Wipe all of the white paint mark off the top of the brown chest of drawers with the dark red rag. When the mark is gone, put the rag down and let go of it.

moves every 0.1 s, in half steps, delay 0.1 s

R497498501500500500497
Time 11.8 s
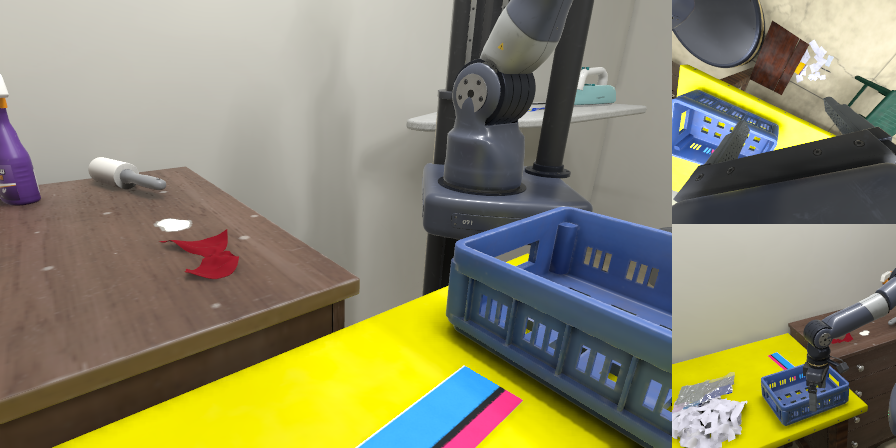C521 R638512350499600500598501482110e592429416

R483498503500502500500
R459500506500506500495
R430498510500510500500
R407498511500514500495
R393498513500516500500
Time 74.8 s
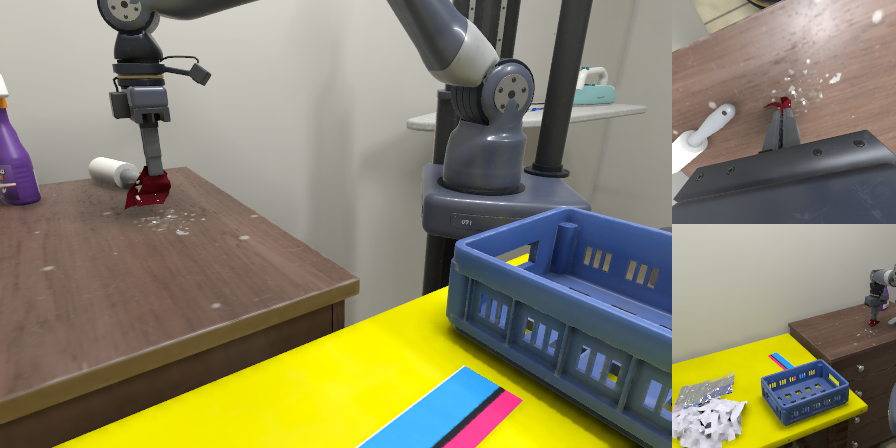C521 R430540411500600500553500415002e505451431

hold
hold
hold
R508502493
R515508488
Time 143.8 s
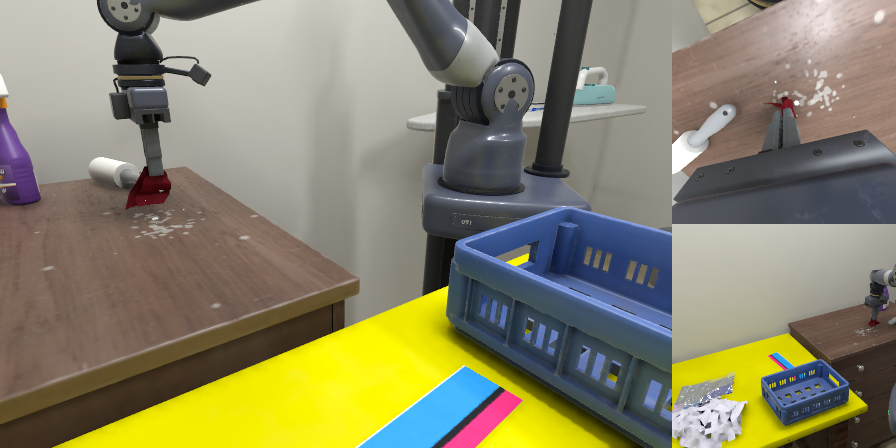C521 R430541411500600500553500415002e505451431

hold
hold
hold
hold
hold
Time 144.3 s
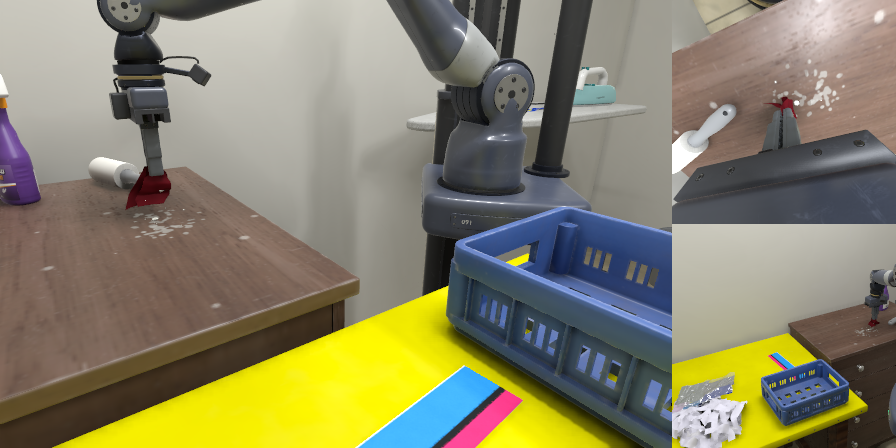C521 R430541411500600500553500415002e505451431

hold
hold
hold
hold
hold
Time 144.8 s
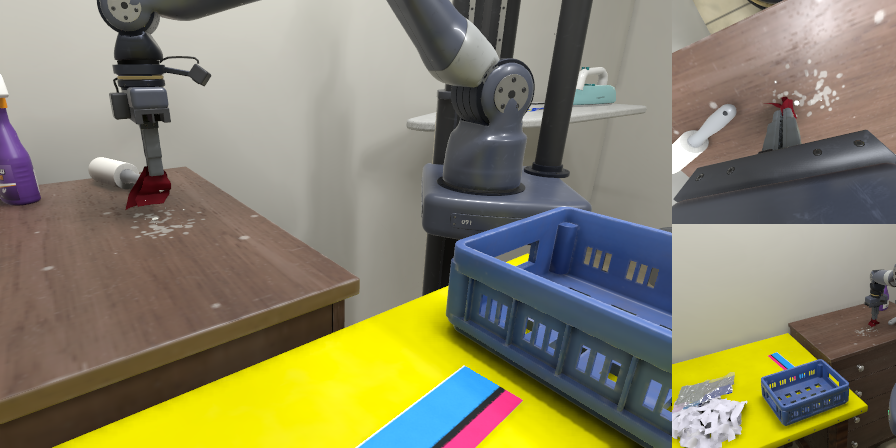C521 R430541411500600500553500415002e505451431

hold
hold
hold
hold
hold
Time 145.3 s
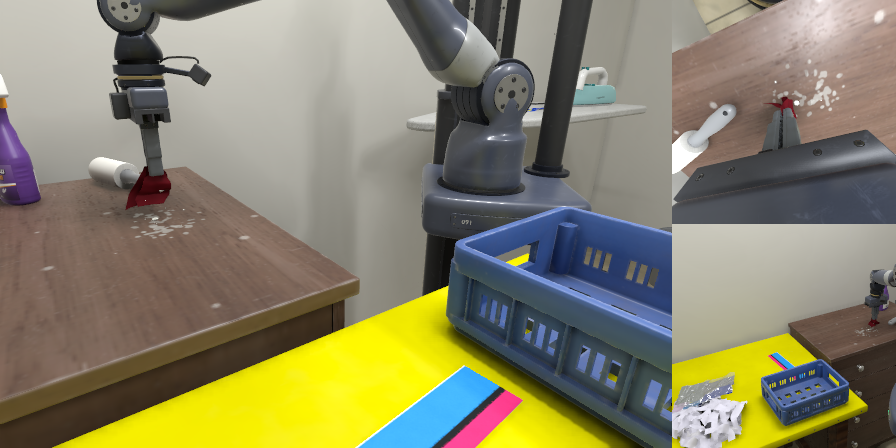C521 R430541411500600500553500415002e505451431

hold
hold
hold
hold
hold
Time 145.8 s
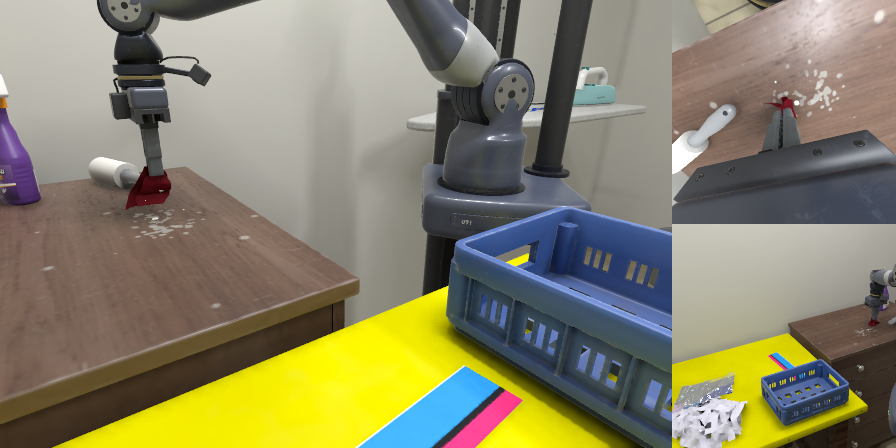C521 R430541411500600500553500415002e505451431

hold
hold
hold
hold
hold
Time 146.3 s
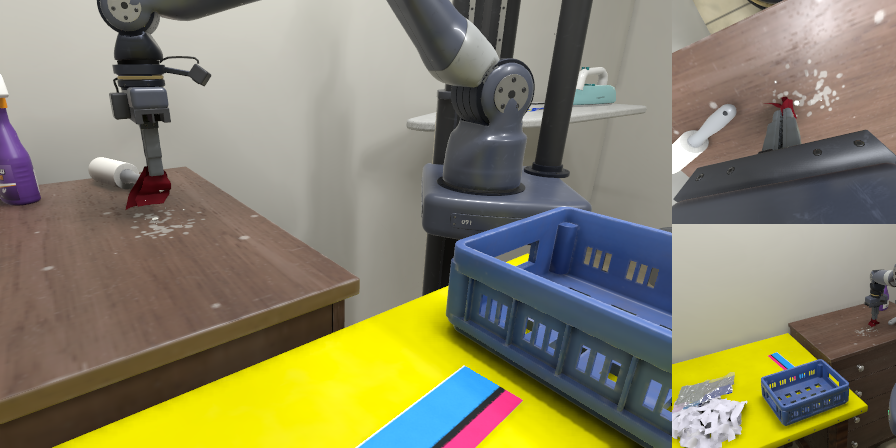C521 R430541411500600500553500415002e505451431

hold
hold
hold
hold
hold
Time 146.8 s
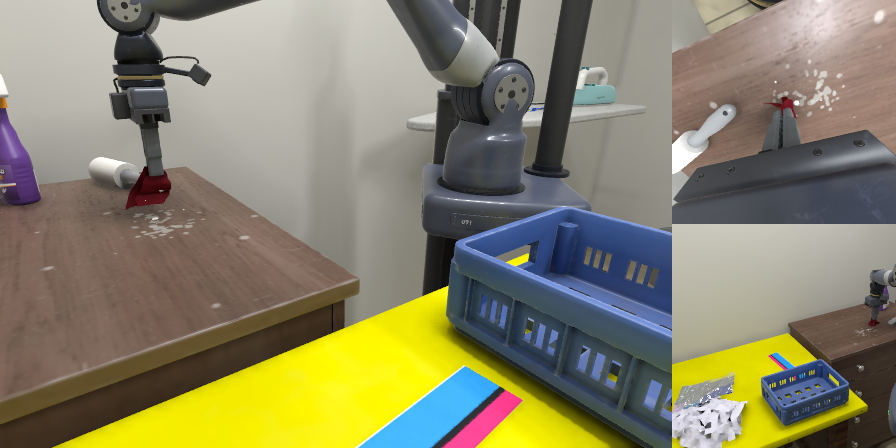C521 R430541411500600500553500415002e505451431

hold
hold
hold
hold
hold
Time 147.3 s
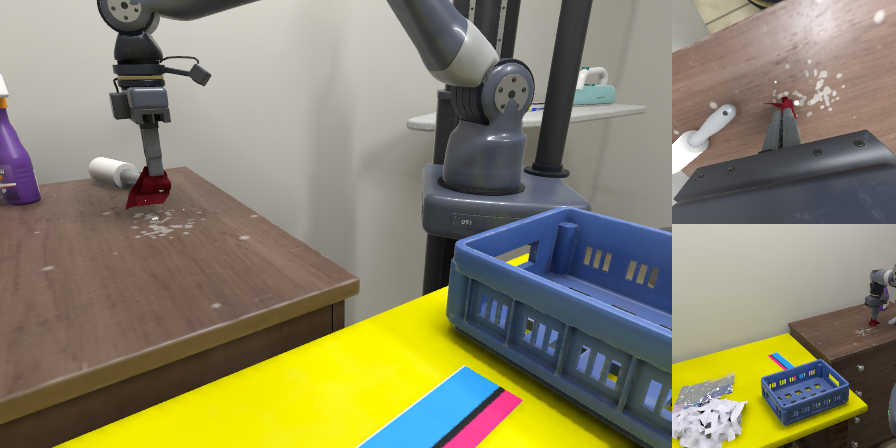C521 R430541411500600500553500415002e505451431

hold
hold
hold
hold
hold
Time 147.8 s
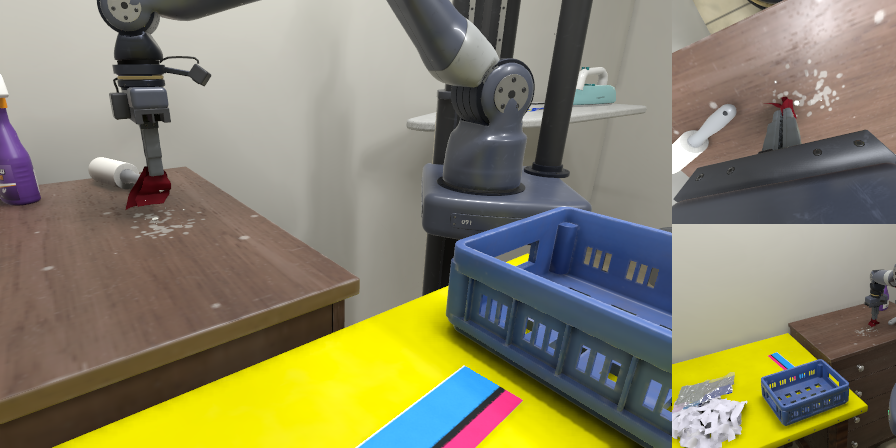C521 R430541411500600500553500415002e505451431

hold
hold
hold
hold
hold
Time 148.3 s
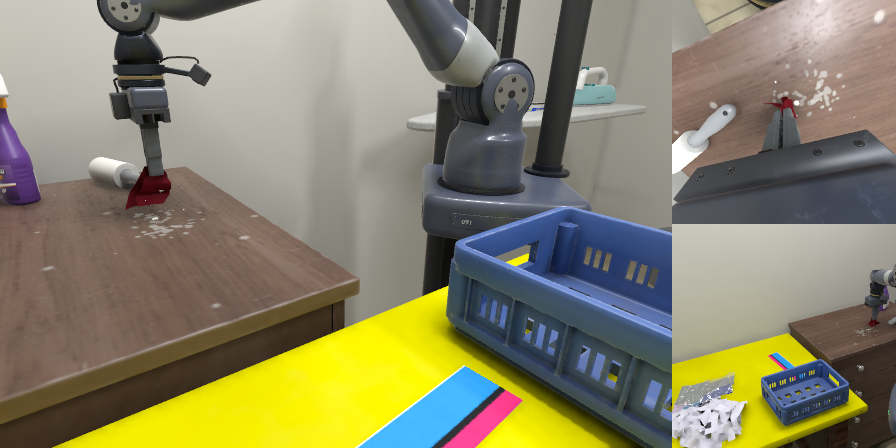C521 R430541411500600500553500415002e505451431

hold
hold
hold
hold
hold
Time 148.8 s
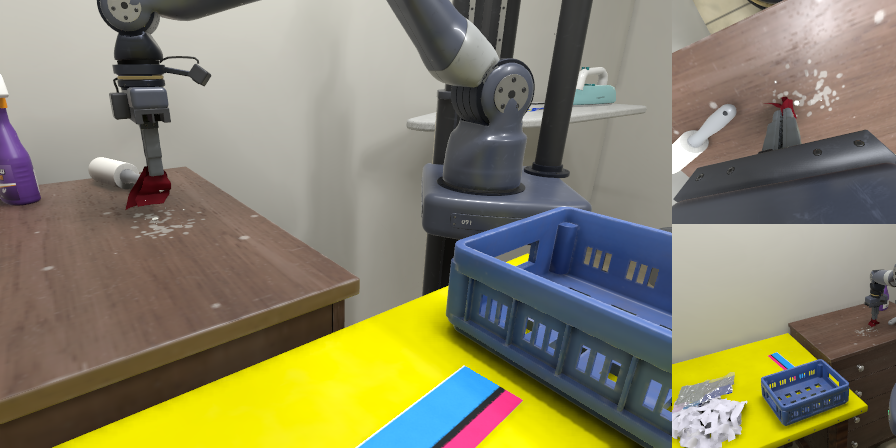C521 R430541411500600500553500415002e505451431

hold
hold
hold
hold
hold
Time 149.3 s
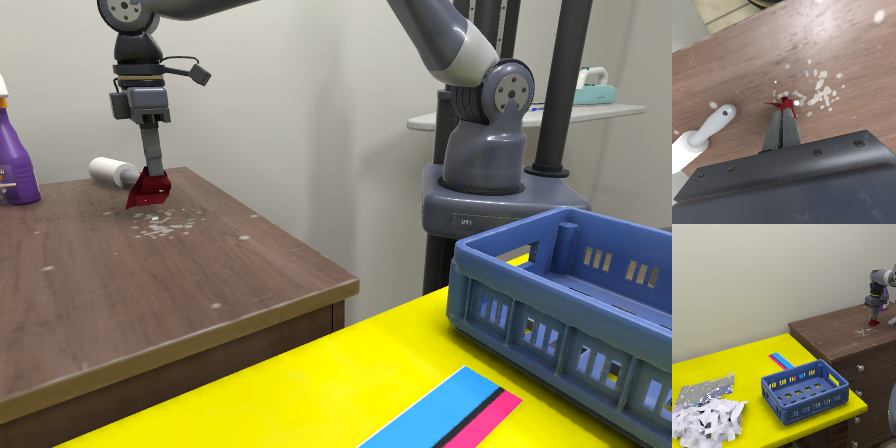C521 R430541411500600500553500415002e505451431

hold
hold
hold
hold
hold
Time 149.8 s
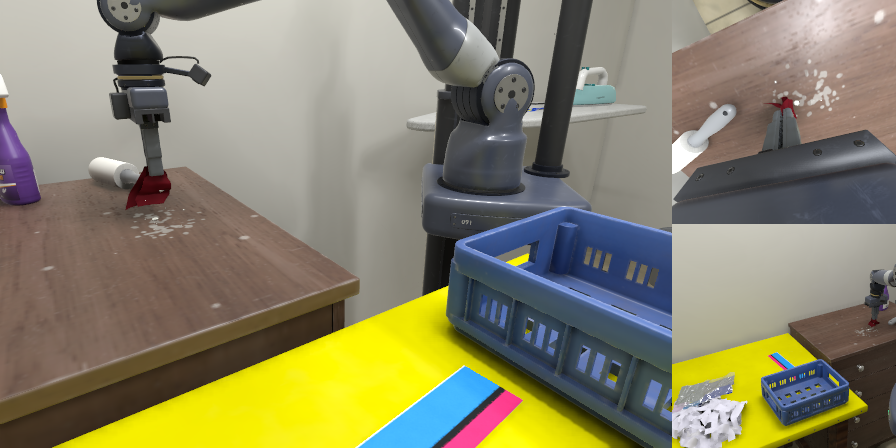C521 R430541411500600500553500415002e505451431

hold
hold
hold
hold
hold
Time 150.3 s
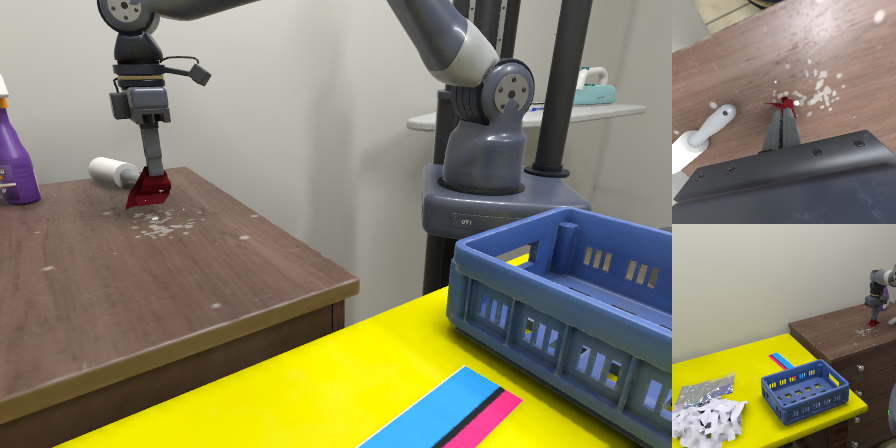C521 R430541411500600500553500415002e505451431

hold
hold
R502504487
R503512477
R503528477
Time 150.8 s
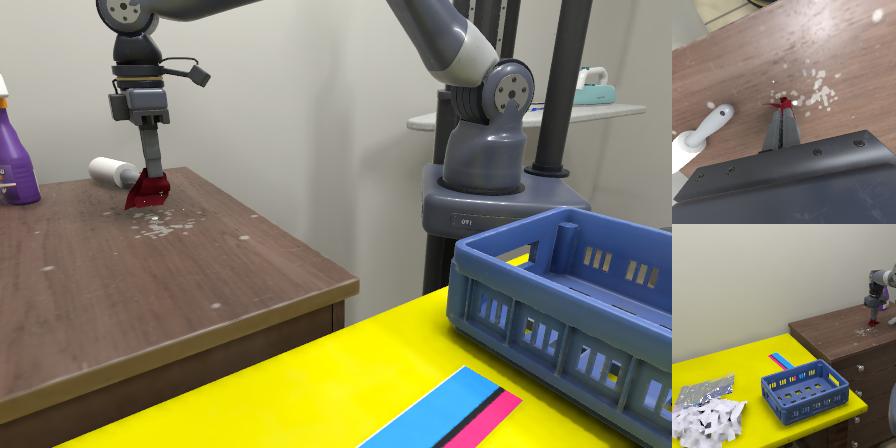C521 R430542408500600500553500415002e505452429

R502542483
R503546490
R502540496
R502528501
R502520501
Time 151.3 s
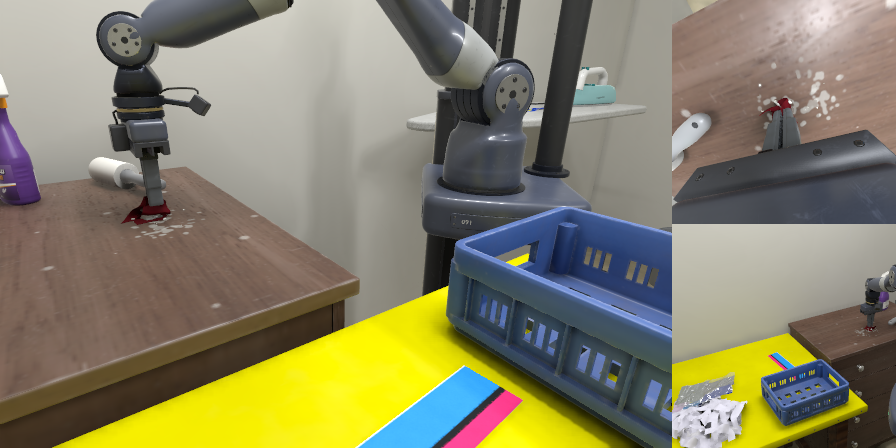C521 R430553406500600500553500415002e502456427

R502510501499500502500
hold
hold
hold
hold
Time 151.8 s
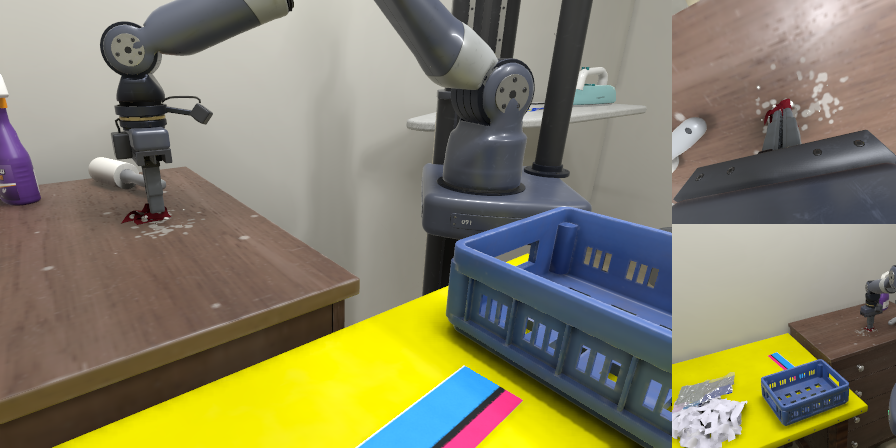C521 R430554406499600500553500415002e502456427

hold
hold
R502498501
R502492501
R502486501
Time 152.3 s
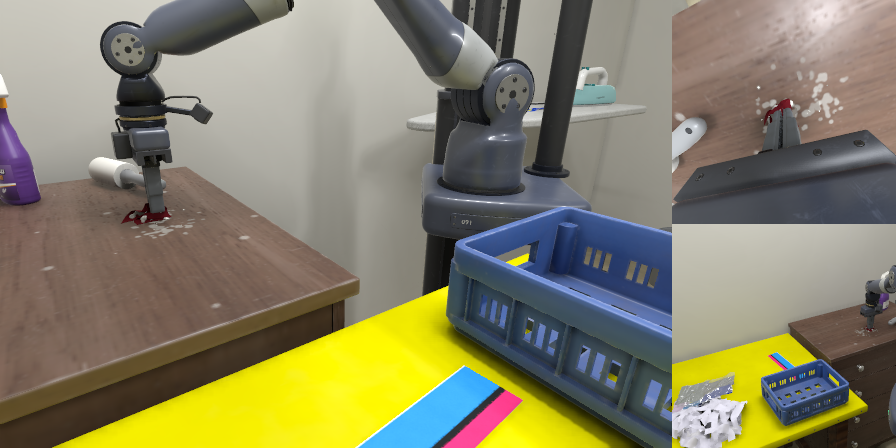C521 R430554406500600500553500415002e502456428

R502480501
R500474500
R500466500
R501460503
R499458511
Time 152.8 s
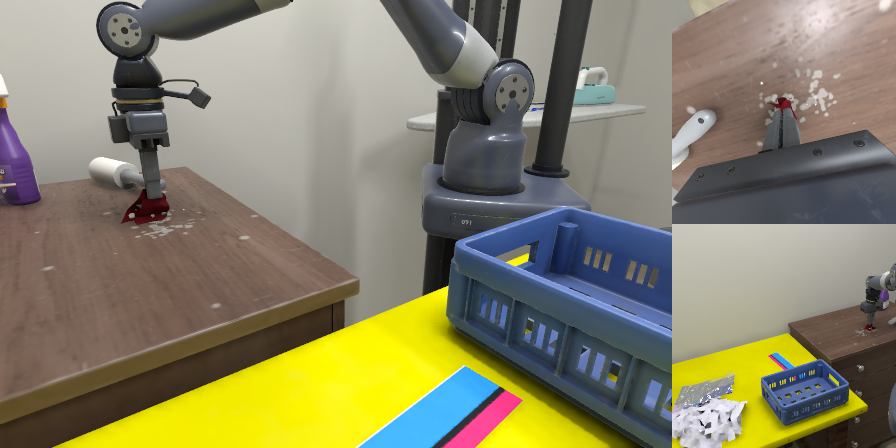C521 R430546406499600500553500415002e504453428

R495464518
R493474523
R493486523
R495494520
R496498512
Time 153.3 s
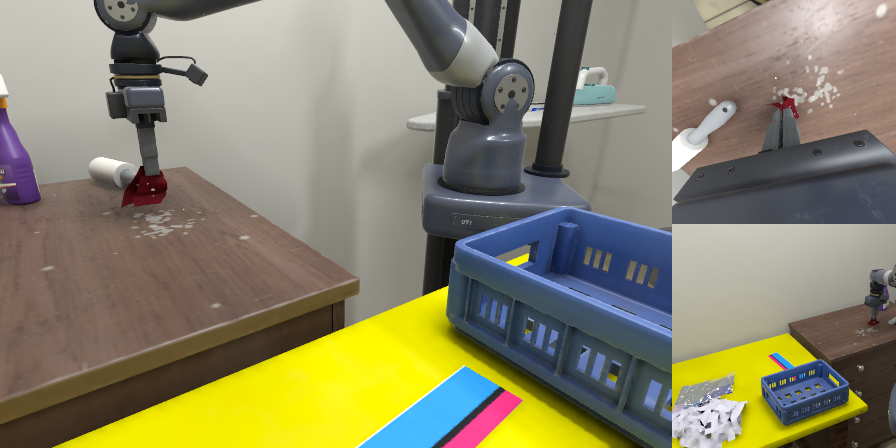C521 R428540412499600500553500415002e505452431

R499500506
hold
hold
R502498501
hold
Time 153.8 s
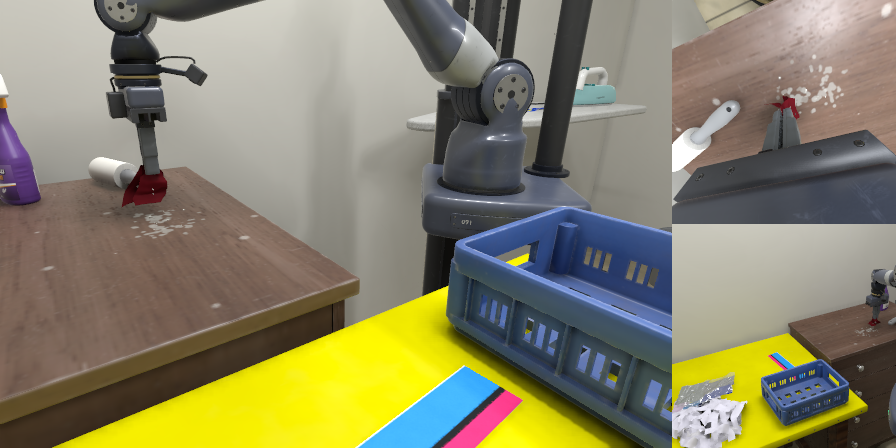C521 R428541412499600500553500415002e504452431

hold
hold
hold
hold
hold
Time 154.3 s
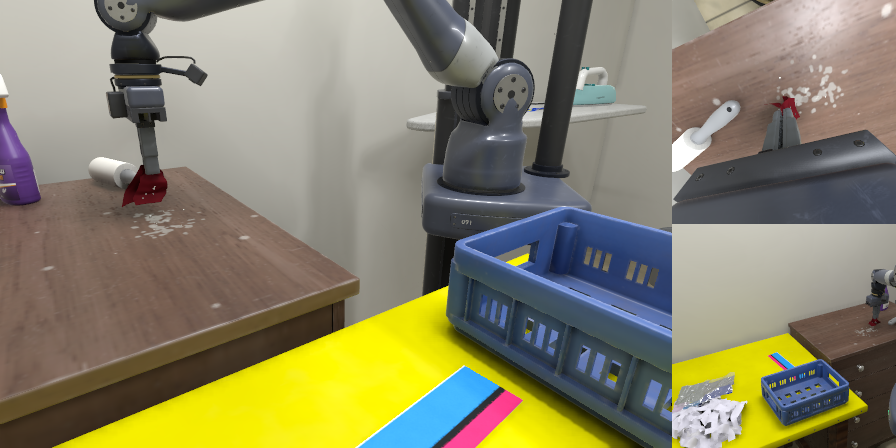C521 R428541412499600500553500415002e504452432

hold
hold
hold
hold
hold
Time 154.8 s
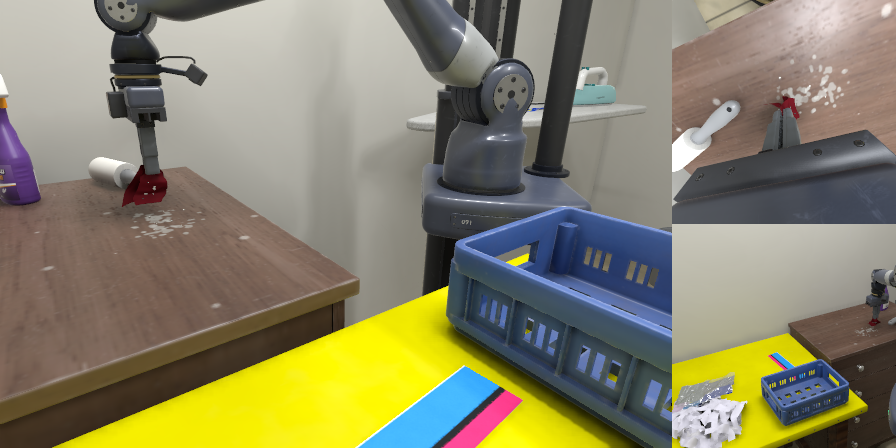C521 R428541412499600500553500415002e504452432

hold
hold
hold
hold
hold
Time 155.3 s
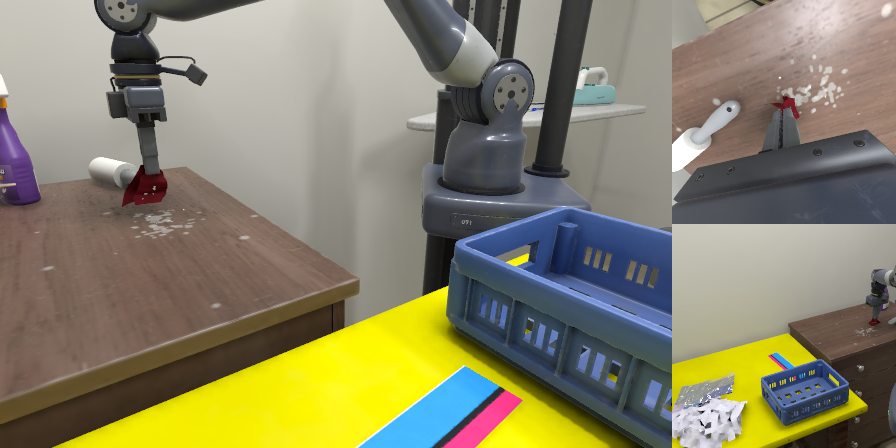C521 R428541412499600500553500415002e504452432

hold
hold
hold
hold
hold
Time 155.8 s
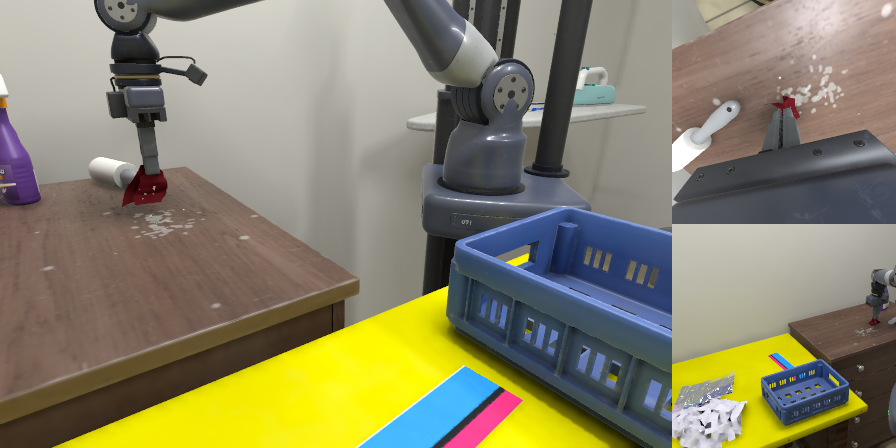C521 R428541412499600500553500415002e504452432

hold
hold
hold
hold
hold
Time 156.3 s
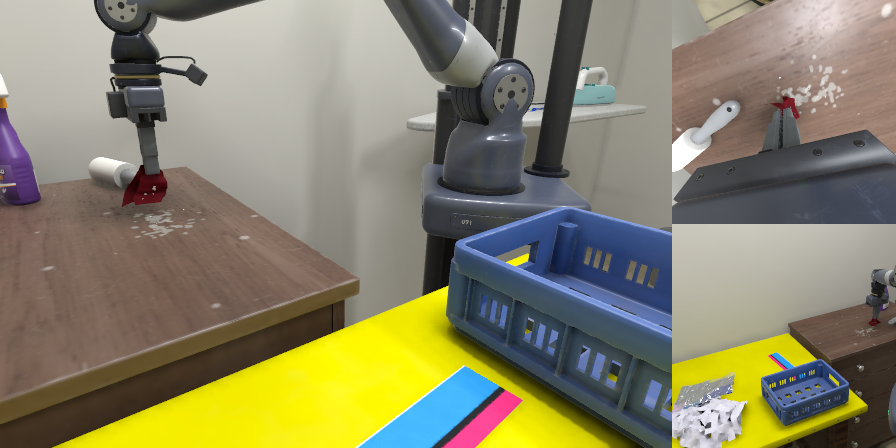C521 R428541412499600500553500415002e504452432

hold
hold
hold
hold
hold
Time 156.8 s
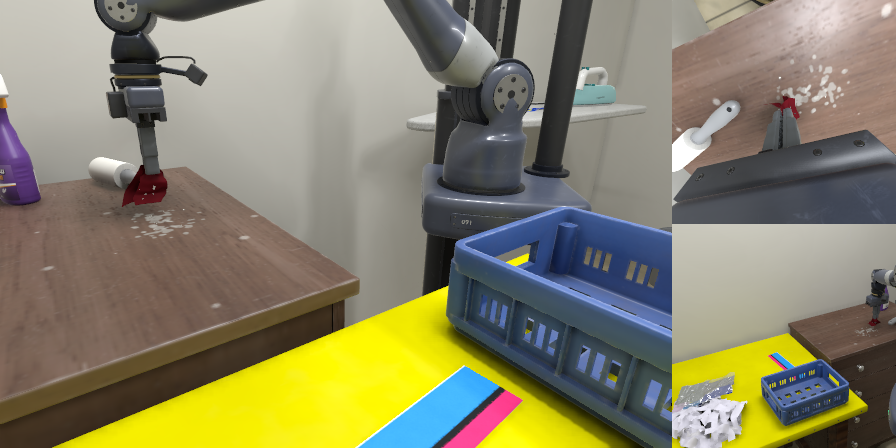C521 R428541412499600500553500415002e504452432

hold
hold
hold
hold
hold
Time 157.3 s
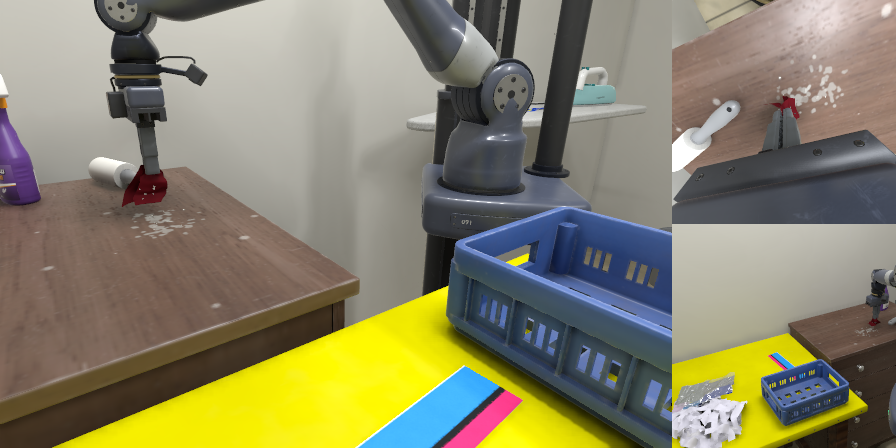C521 R428541412499600500553500415002e504452432

hold
hold
hold
hold
hold
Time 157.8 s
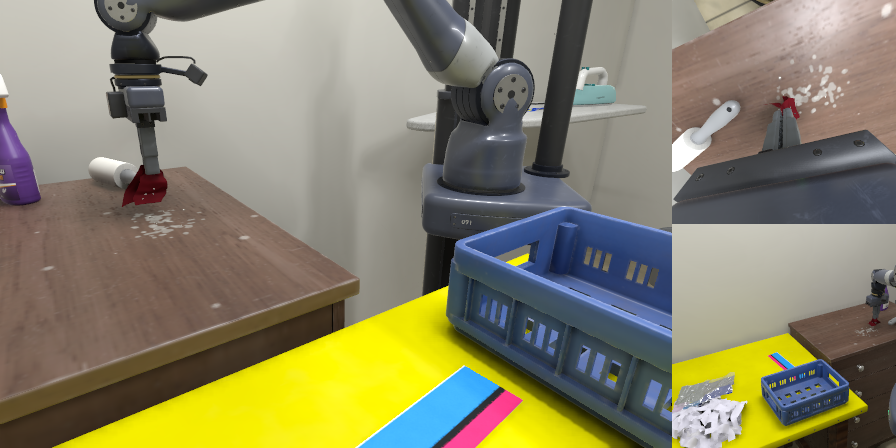C521 R428541412499600500553500415002e504452432

hold
R507498490
R514498480
R524498470
R532498458
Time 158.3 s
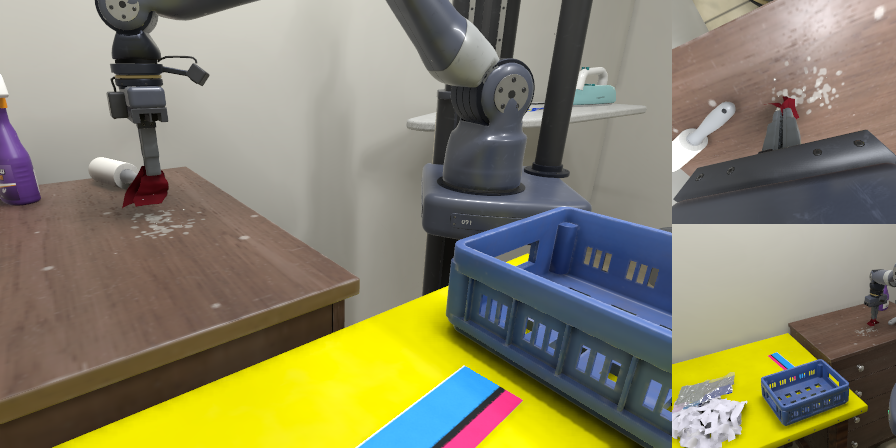C521 R431541408499600500553500415002e506450430

R538498447
R543498441
R545500437
R545498437498500499500
R545498437
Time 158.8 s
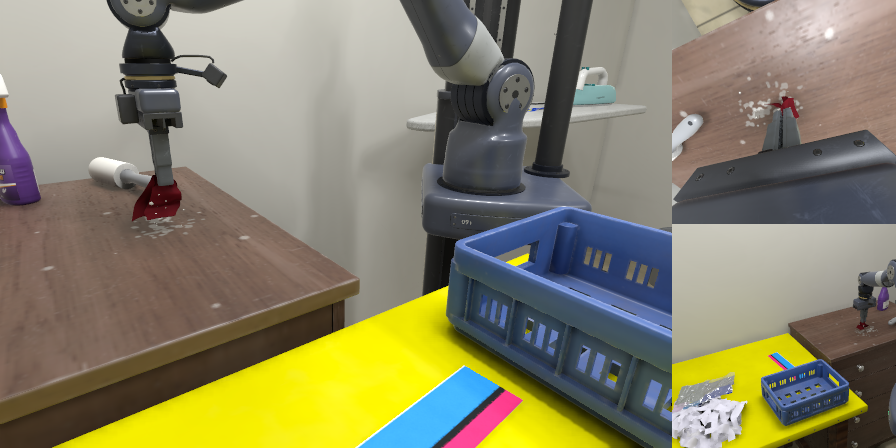C521 R442541393499600500553500415002e512447423

R547498438
R547498438
R544498439
R545500437
R548500437
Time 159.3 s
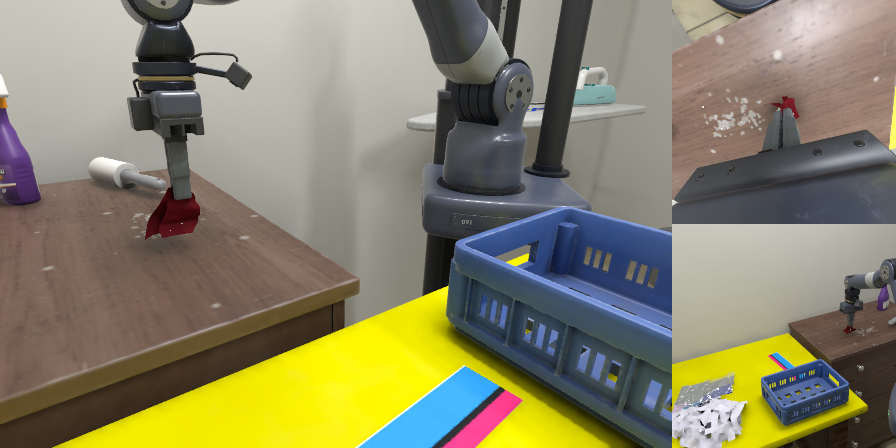C521 R454541376500600500553500415002e518445415

R547498438
R545498437
R545498437
R545498437
R545498437
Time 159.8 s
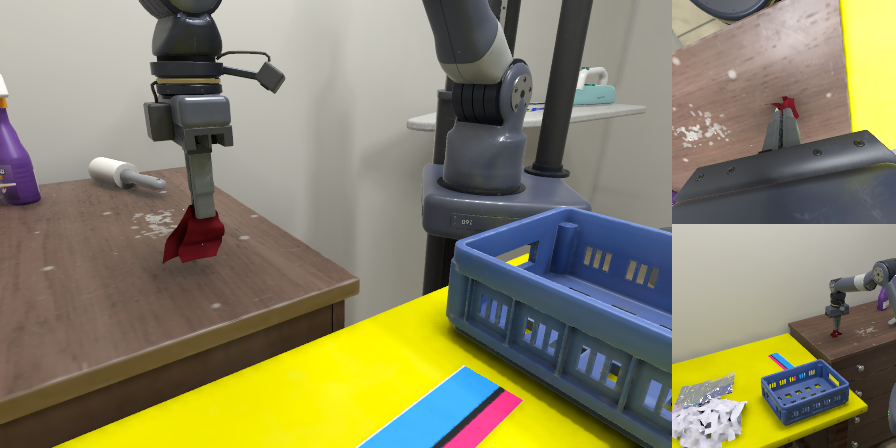C521 R466540358499600500553500415002e524445408

R547500438
R546500440501498498500
R544498439
R545498437498500499500
R544500439
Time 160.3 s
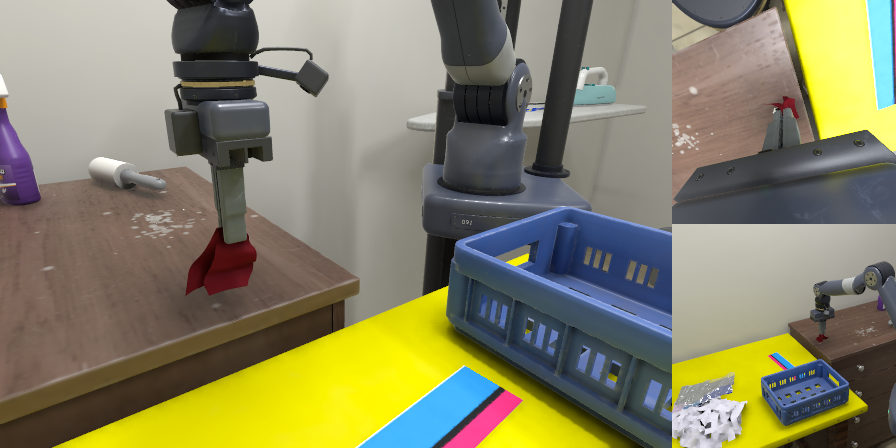C521 R479540341500600500554500416002e529447399

R546502440
R544504439
R542516443
R539532450
R528550462
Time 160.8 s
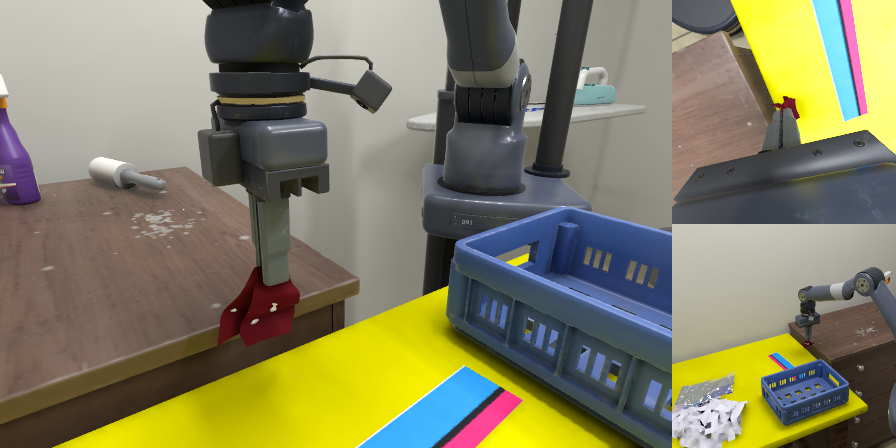C521 R490544325500600500553500415002e532452390

R520564474
R508560488
R504552497500500500500
R501540503
R501528503
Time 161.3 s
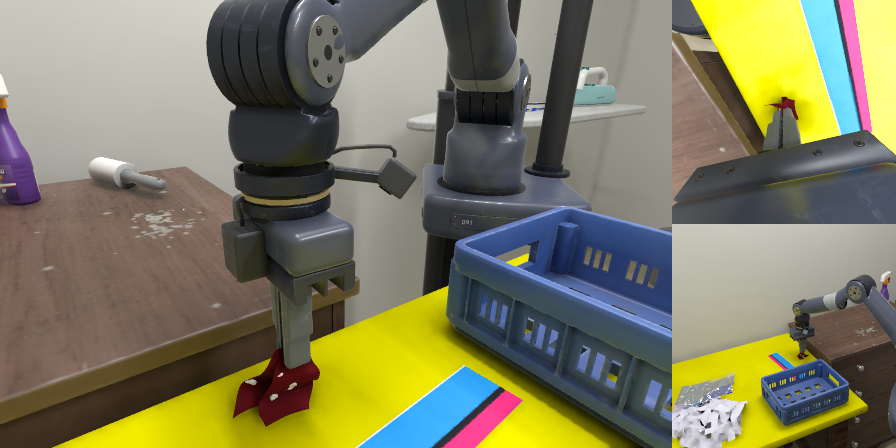C521 R493560321500600500553500415002e531460384

R501512503
R501504503
hold
hold
hold
